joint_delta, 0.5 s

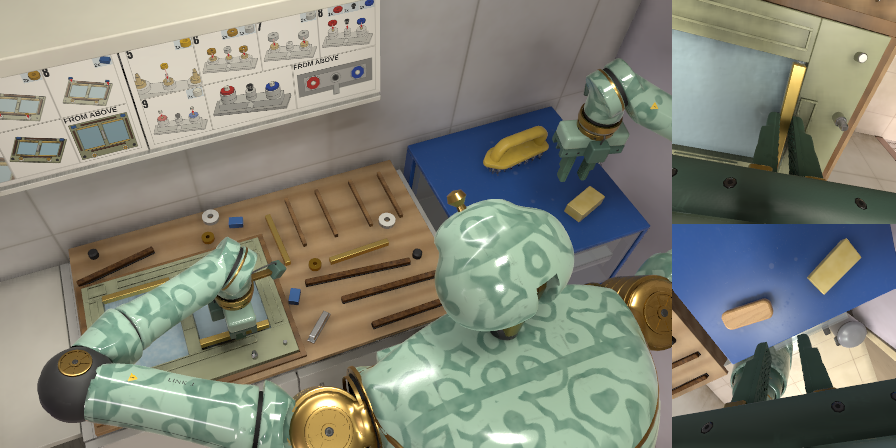R joints 132 76 -100 118 -121 131 11, 400 -366 1059, 0 0 -100, -25 -97 0, 28. L joints 124 65 -126 129 -119 91 -55, 392 300 895, 0 5 -100, -100 0 0, 11. Torso joints 264. Base. Camera -158 325 1938, 55 -21 -81, -35 -94 1

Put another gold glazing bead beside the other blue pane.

L489518505497511477490489 B500500500
